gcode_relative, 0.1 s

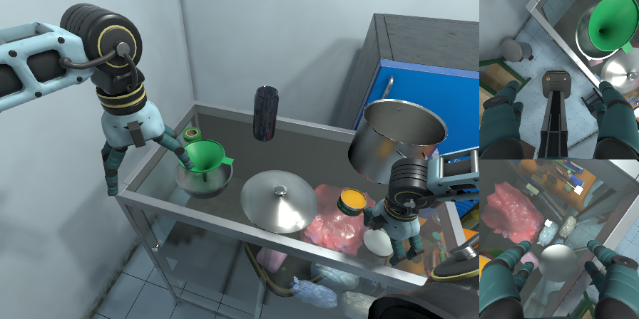R 229 -475 25, -5 -23 -97, -98 21 0, 82, tips 19 -49 131, 19 49 131, -19 49 131, -19 -49 131. L 473 -35 241, 0 0 -100, 0 -100 0, 112, tips 19 66 131, 19 -66 131, -19 -66 131, -19 66 131. Camera 126 -39 575, 63 -32 -71, -45 -89 0

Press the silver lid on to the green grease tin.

T1 G91 G1 X0.1 Y-0.5 Z-2.8 A0.0 B0.0 C0.0 S82.2
